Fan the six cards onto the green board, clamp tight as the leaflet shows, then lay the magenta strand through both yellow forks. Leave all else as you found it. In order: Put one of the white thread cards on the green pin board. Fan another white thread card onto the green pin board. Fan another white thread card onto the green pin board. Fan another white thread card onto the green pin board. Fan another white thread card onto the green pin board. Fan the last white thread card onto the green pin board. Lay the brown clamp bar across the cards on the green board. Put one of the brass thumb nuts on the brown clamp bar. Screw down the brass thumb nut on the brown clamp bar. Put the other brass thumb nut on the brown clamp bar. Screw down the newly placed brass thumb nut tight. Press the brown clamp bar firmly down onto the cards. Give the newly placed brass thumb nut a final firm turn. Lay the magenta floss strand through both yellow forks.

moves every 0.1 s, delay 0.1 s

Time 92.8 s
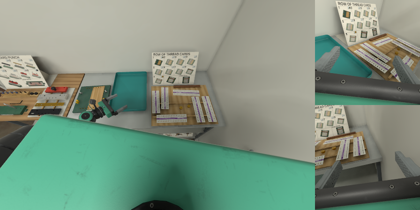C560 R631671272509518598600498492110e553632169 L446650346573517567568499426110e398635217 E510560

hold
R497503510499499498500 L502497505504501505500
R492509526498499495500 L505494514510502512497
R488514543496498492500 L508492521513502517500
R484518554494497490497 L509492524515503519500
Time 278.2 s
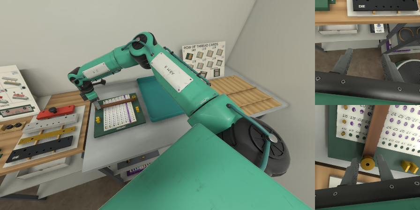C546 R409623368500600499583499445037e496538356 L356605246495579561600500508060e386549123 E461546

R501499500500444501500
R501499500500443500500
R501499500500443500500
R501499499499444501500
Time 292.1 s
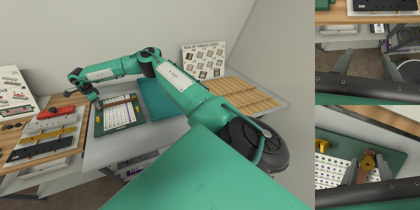C546 R409624368501600500439501579036e499548360 L356605246495579561600500508060e386549123 E461546

R502499500501552500500
R502499500501552500500
R502499500500551500500
R502499500500490500500
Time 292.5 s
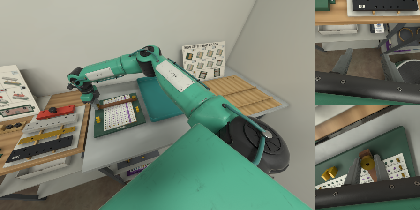C546 R409624367501600499509501600032e499547360 L356605246496579561600500508060e386549123 E461546

hold
hold
hold
hold
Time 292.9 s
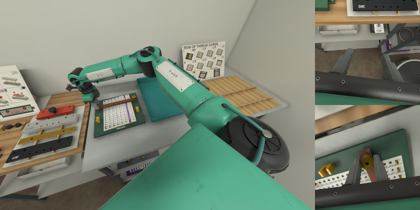C546 R409624367501600500481501598025e499548360 L356605246495579561600500508060e386549123 E461546

R501499500501512500500
R501499500501524500500
R500499500501529500500
R501499500500528500500
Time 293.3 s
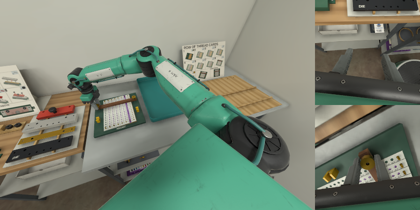C546 R409624367502600500506500600032e499547360 L356605246495579561600500508060e386549123 E461546

R501499500500519501500
hold
hold
R500499500500503500500
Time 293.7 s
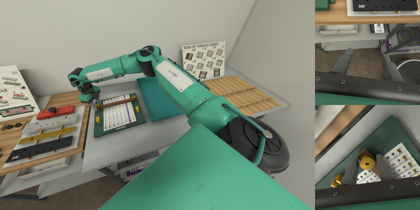C546 R409624367501600500520500598037e499547360 L356605246495579561600500508060e386549123 E461546

hold
hold
R501499500500503501510
R501499500500503501509
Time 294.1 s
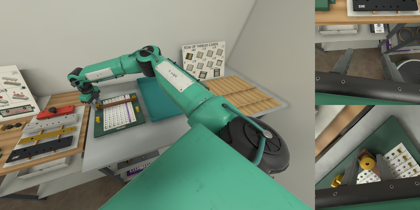C546 R409624367501600500521500598038e499547360 L356605246495579561600500508060e386549123 E461546

hold
hold
R501498500
R501497500
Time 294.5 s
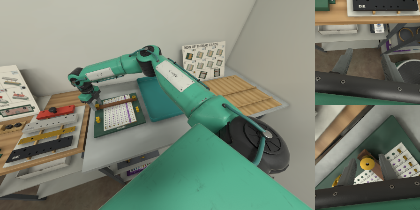C546 R409624368501600500523500597046e499547360 L356605246495579561600500508060e386549123 E461546

R501495500
R501496500500500501497
R501498500500500501497
hold
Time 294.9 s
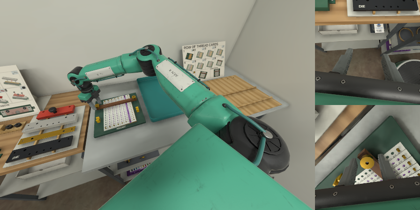C546 R409623368500600500523500597043e500546360 L356605246495579561600500508060e386549123 E461546

R501499499500500500472
hold
hold
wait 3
R501499500500512500500e496497497
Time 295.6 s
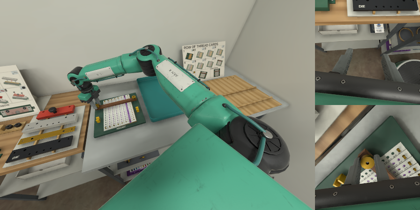C546 R409623367500600500523500597027e499546360 L356605246495579561600500508060e386549123 E461546

R501499500501524500500
R502499500501530500500
R502499500500530500500
R502499500500530500500
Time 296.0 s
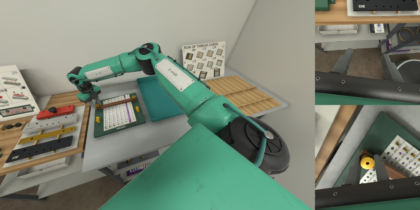C546 R409623368500600500554500584026e499544359 L356605246495579561600500508060e386549123 E461546

R501499500500529500500
R501499500500529500500
R502499500500491500500
hold
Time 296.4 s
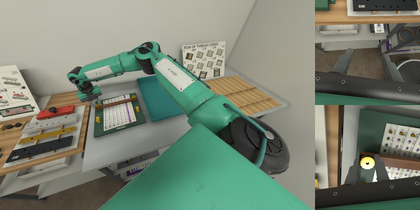C546 R409623368500600500581500559027e499544359 L356605246495579561600500508060e386549123 E461546

hold
hold
hold
R501499500500509500490
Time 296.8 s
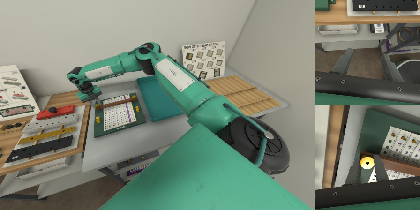C546 R409623367500600500569500573025e499544359 L356605246495579561600500508060e386549123 E461546

R501499500500519500500
R501499500500524500500
R502499500501523500500
R502499500501515500500
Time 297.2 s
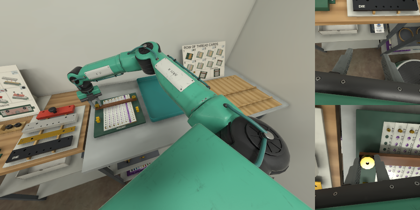C546 R409623367500600500587500550028e499543359 L356605246495579561600500508060e386549123 E461546

R502499500500506500500
hold
hold
R501499500500500500515 L510499506
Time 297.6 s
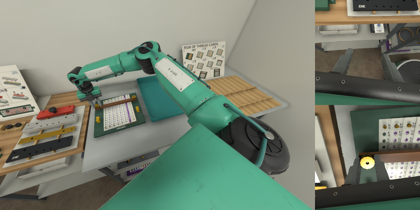C546 R409623367500600500589500545027e499543359 L356605246495579561600500508060e386549123 E461546

R501496500 L519500513499501500503
R502483500 L525501517498502500500
R504470499501500501503 L527501519498502500500
R515465494502495503500 L531500521498502500500
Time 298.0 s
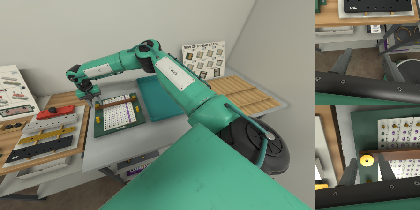C546 R409616367500600500589500545045e500540359 L365606252497580560600500506063e381551127 E461546

R529470488504489505505e536471512 L534500522498502500500
R544482484506483508500e551472517 L535500524498502501500
R553493480507479510505 L534500524498502501503
R556498477507478511500 L534501524497503500500
